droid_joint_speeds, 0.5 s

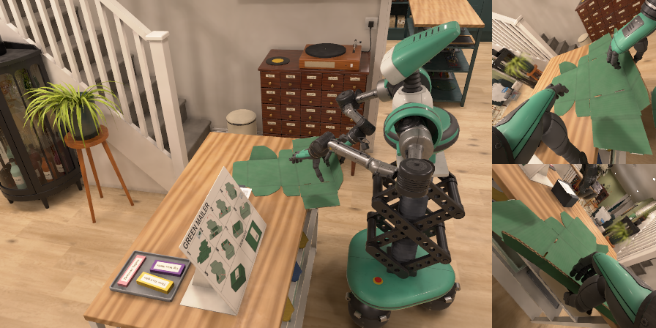R joints 71 22 -92 134 19 -107 83, 334 34 856, 13 -11 -99, 96 26 10, 33, tips 15 23 125, 21 71 126, 4 70 125, -12 71 122, -27 74 109. L joints 68 93 -58 128 101 -54 -16, 411 258 951, 0 0 -100, -66 75 0, 96, tips 15 34 109, 21 -126 110, 4 -128 111, -13 -128 107, -30 -123 86. Torso joints 220. Base. Camera 248 1603 1884, 25 -80 -55, -96 -26 -6

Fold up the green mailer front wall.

[0.00, 0.00, 0.00, 0.00, 0.00, 0.00, 0.00, 0.86, 0.000, 0.013, 0.000, 0.000, -0.019, 0.000, 0.000, -0.015, 0.000, 0.000, -0.018, 0.000, 0.000, -0.015, 0.000, 0.00, 0.00, 0.00, 0.00, 0.00, 0.00, 0.00, 0.00, 0.000, 0.000, 0.000, 0.000, 0.000, 0.000, 0.000, 0.000, 0.000, 0.000, 0.000, 0.000, 0.000, 0.000, 0.000, 0.000, 0.000, 0.000, 0.000]
